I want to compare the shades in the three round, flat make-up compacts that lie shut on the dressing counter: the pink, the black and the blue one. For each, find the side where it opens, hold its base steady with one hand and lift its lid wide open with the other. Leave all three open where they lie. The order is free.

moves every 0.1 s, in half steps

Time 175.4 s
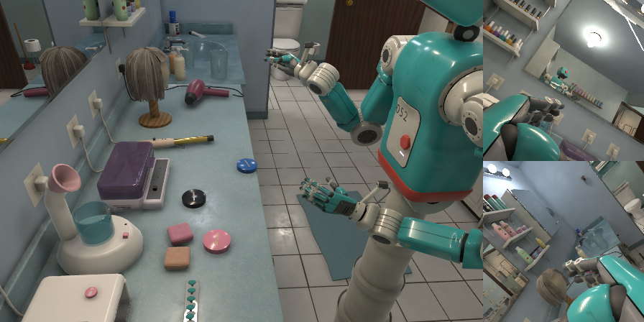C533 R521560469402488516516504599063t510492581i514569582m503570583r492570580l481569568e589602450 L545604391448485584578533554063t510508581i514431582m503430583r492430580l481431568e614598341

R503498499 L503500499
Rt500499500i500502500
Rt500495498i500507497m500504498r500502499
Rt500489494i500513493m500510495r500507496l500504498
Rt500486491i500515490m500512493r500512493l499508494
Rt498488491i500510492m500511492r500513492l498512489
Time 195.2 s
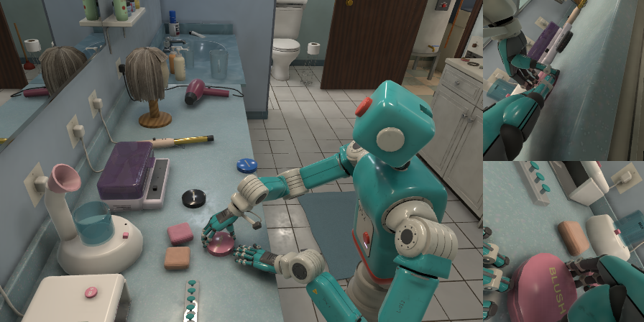C533 R491659399492600497407491464063t509492581i514570582m502567583r491562580l482563571e544647444 L515668385471594519578534448019t537431549i517405564m503399567r489405565l474420557e573657330

L490500509
L491500507
R503500499t502515503i500487503m501492501r501497501 L493502506
L496504505m499499499
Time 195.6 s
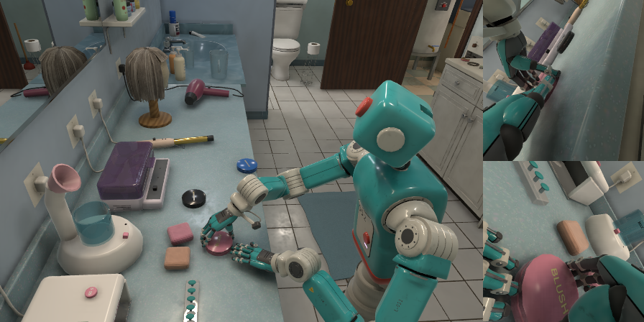C533 R491659400492600497407491464063t506493581i513572581m502569582r491564580l482563571e544646444 L513668386470593520577536448019t537431549i517405564m504400568r489405565l474420557e571657332

L497508503
Rt506514503i500486504m501490501r502496500 L498510504m498498498
L498510504
Rt507513503i499485504 L498510504
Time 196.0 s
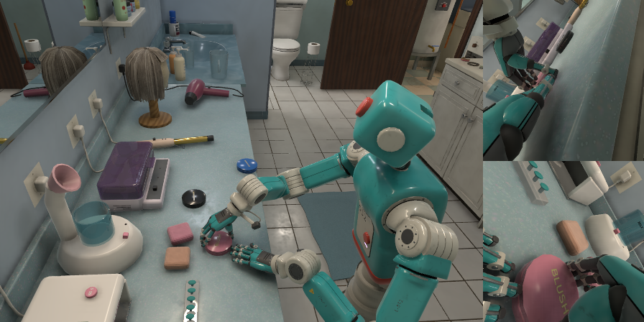C533 R491659400492600497407491464063t506494581i513572581m501570583r491565580l482563571e544646444 L513669387470593520577536448020t537431549i517405564m504397566r489405565l474420557e572658332

L497508501m498501501
Rt508513503 L497504503
L498500504
L498498504
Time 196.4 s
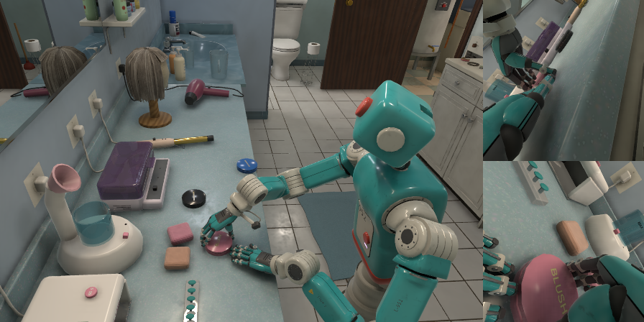C533 R491659400492600497407491464063t508493581i512572581m501569583r491564580l482563571e544646444 L513670387470593520577536448019t537431549i517405564m502399567r489405565l474420557e572658332

hold
Lm499500499
hold
hold
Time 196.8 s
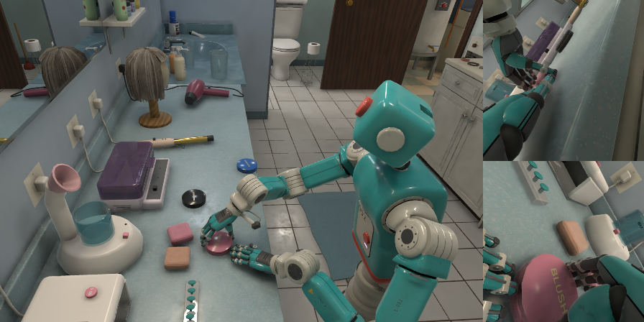C533 R491659400492600497407491464063t508493581i512572581m501569583r491564580l482563571e544646444 L513669387470593520577536448019t537431549i517405564m502399567r489405565l474420557e572658332

L497502503m499500500
Rt505513503i501485504r501495501 L493504506
L493504508500500496500
Ri501487504r502495501 L493504508502500494500
Ri501486504r502496501 L494502510507500488500
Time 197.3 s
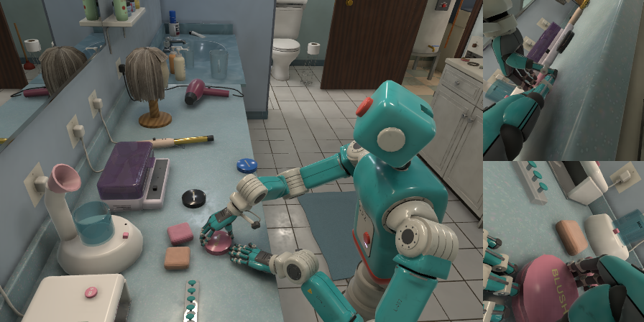C533 R490659400491600497407491465063t507493581i512572581m501570583r490565581l482563571e544646444 L512669387470593522577537449019t537431549i517405564m503400568r489405565l474420557e572658333

R508500497499500497500 L495502511513500484500m499500500
R508500497498500495500t504518503i502488504m502492500r502499500 L495500511517500479500m499500500
R509500495498498495500 L498500510519502475500
L498496510513502473500
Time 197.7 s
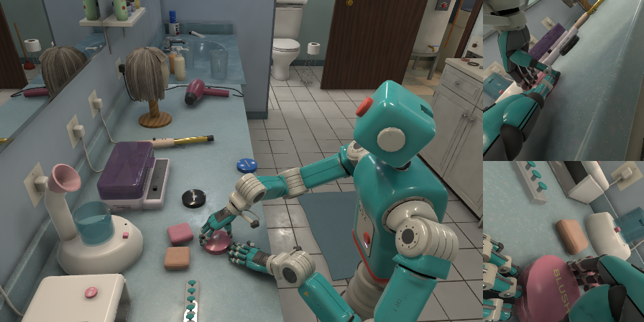C533 R490659400494600496407493465063t503496582i512574580m500573582r489568580l482563571e544646443 L512669389479592534581536453019t537431549i517405564m504400568r489405565l474420557e571658333

R508500497499498497500t509513503m502488501r502495501 L499494508509504473500
L498496506504504480500m497499500
Rt512512503i500485505m502487501
Lm496497497
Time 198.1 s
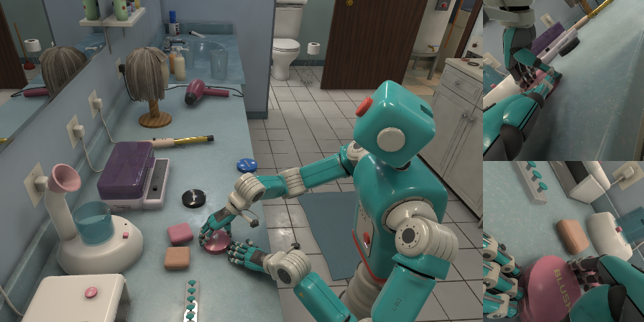C533 R490659400495600496407494465063t502497581i512575580m500573582r489569580l482563571e543646443 L512667389489591539583530454018t537431549i517405564m505401570r489405565l474420557e569656333

Rt513513503 Lm495495494
Lm495497495
L500502506500502489500m494497495
R508500497499500497500 L500498504505502483500m494497495
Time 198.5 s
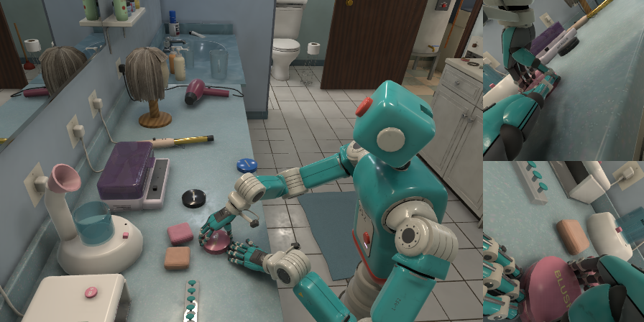C533 R490659400495600496407494465063t508496582i512575580m500573582r489569580l482563571e543646443 L512667390490591539584529453018t537431549i517405564m506400569r489405565l474420557e568656333

R508498497500500496500t505512502i501484505 L500498504508502481500m493496496
L498500504503502486500m493496495
Rt503512502 Lm493496496
Lm492495494
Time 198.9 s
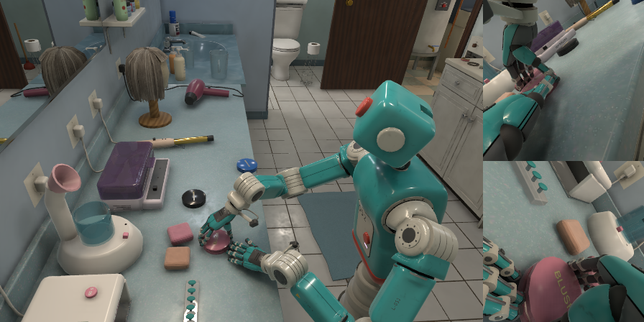C533 R490659400497600496406495465063t507496582i512574580m500573582r489569580l482563571e543645443 L513666390497590543585525454018t537431549i517405564m506400569r489405565l474420557e567656333

Lm492496494
L498504504497500497500m491496494
R509502499498498506500t503512502i501485505m503486502r503493501 L499504502491500501500
R509504499498498510500 L501506498483500504500m490496493
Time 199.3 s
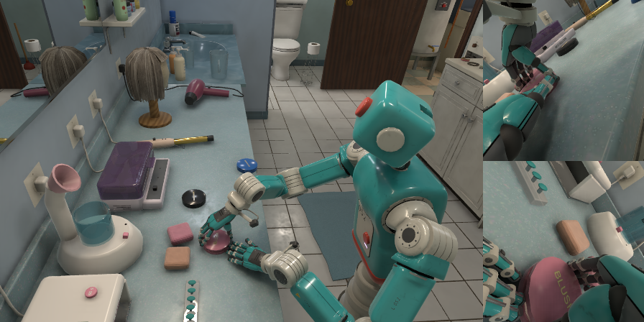C533 R490659400495600495407494465063t507496582i512574580m500573582r489569580l482563571e543646443 L513666390496591541585525453019t537431549i517405564m506400569r489405565l474420557e568656333

R507504499499498513500 L502506496480500507500
R506504500499500513500t502512502i500484505m502487501 L502506496482500508500m490496493
L502504496488500504500m489497494
Lm489497494
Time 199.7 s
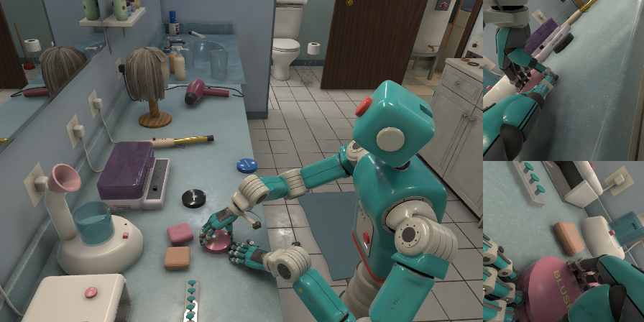C533 R490659400487599495407486465063t508495582i513573581m501572582r490568580l482563571e545647445 L513667389490594531583526450019t537431549i517405564m505398567r489405565l474420557e567655332

Rt499514502i500486504m501489501r503494501 Lm488500497
Lm488498494
Lm488500497
Rt499526501i500481504m502486500r502493501 L499502497493496501500m487499494
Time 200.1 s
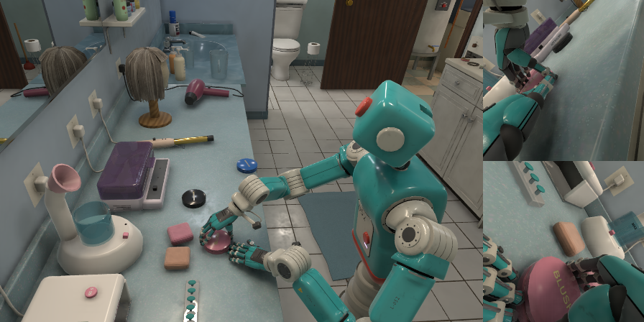C533 R490659400487599495407486465063t507495582i513573581m501572582r490568580l482563571e545647445 L513667389490595531582525449020t537431549i517405564m505398567r489405565l474420557e567655332

Rt501542496i500473504m502481500r502491501 L497504497482496508500m487500496
Rt501543495i500472504r502490501 L498504495474498511500m487498493
Rm502480500 L496502494475498509500m486500495
Ri500472504 L497502497481498505500m488499495
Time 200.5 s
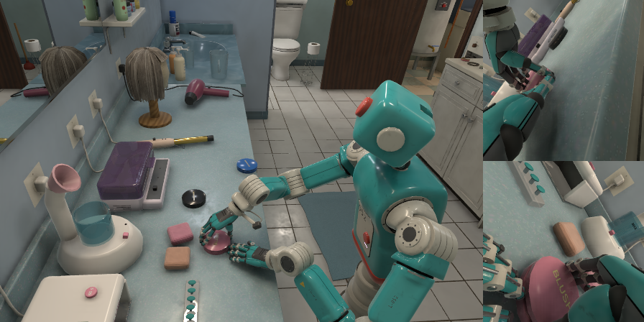C533 R491658400487599494407486465062t506499583i513570582m502571582r491566580l482563571e545647445 L513668387482597517581524446020t537431549i517405564m498397563r489405565l474420557e566655333

Rt501535496i500476503m501480500r502491501 L498500499490498503500m491499496
Rt501526499i500481503m501482500 Lm496499499
Rt501518501i500486503m501484501r501493501 Lm497498499
Rt500510501i500490503m501487501r501494501 Lm497499500
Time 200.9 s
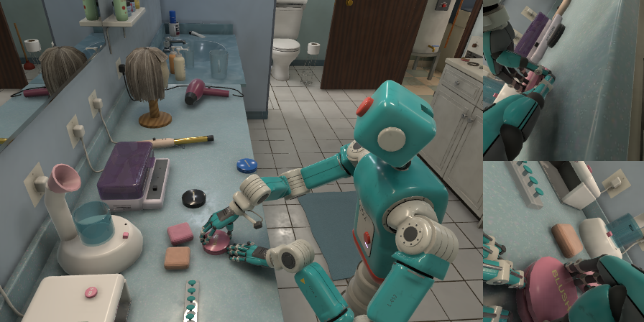C533 R491658400486599494408485465062t506499582i513570582m502571582r491565580l482563571e545648445 L512668387480597513580523445020t537431549i517405564m495398563r489405565l474420557e566655334

Rt501503501i500495502m501490501r501496501
Rt502503501i500496502m501491501r501497501 Lm500499500
Lm501499500
Rt501504501r501497501 L501502498m502499500
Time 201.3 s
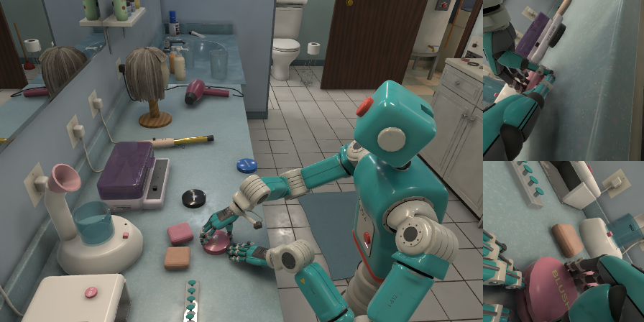C533 R491658400486599494408485465063t507497582i513571581m502571582r491566580l482563571e545648445 L512668387480597513581524446020t537431549i517405564m496398565r489405565l474420557e566655334

R504506500 L503502499500500500500m502498498
L504502500m502499499
L504500500502500501500m503499500
hold
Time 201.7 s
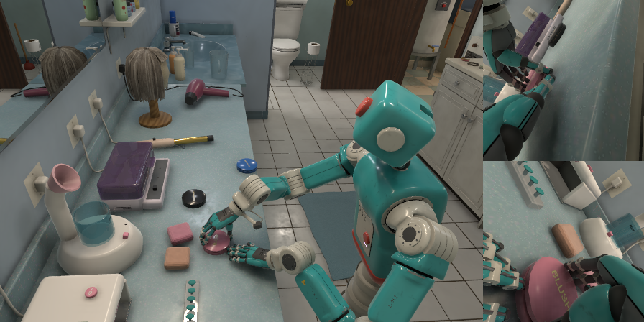C533 R491658400486599494408485465063t507496582i513571581m502571582r491566581l482563571e545648445 L512668387479597513580525446020t537431549i517405564m498397564r489405565l474420557e566655333

Lm504500501
hold
R504506502 Lm503501501
Lm503501501
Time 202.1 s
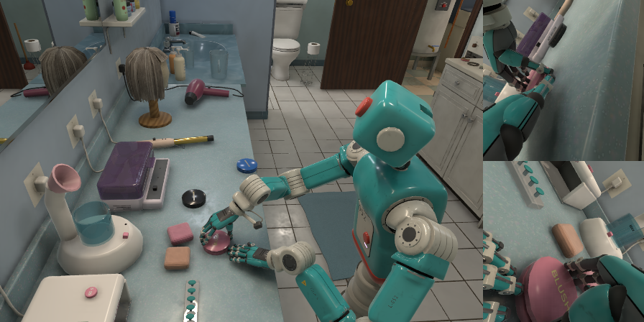C533 R491658400486599494408485465063t507496582i513571581m502571582r492566581l482563571e545648445 L513668387479597514580525446020t537431549i517405564m501397565r489405565l474420557e567655333

R502498501500500500500 Lm503501501
Lm503502503
Rt501505501i500496501m500493501r500499500
L504500502m502503504
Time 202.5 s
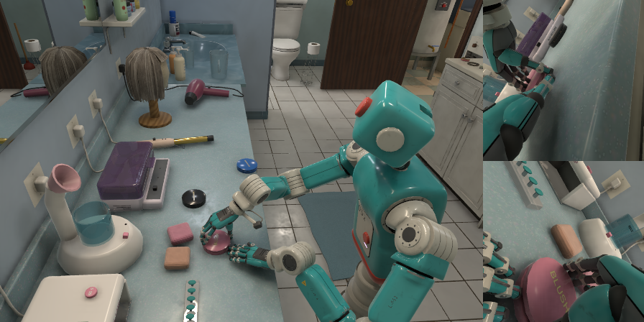C533 R490658400485599494408484465063t507495582i513569582m502569582r492565581l482563571e545648445 L512668387479597514580525446020t537431549i517405564m503397566r489405565l474420557e567655333

R502498501500500500500
Lm501504504
Rt500506501m500493501r500501500l501500500 Lm499500500
R504500502 Lm498500500
Rt500508502i500496502m500493501l500499500 Lm498499499
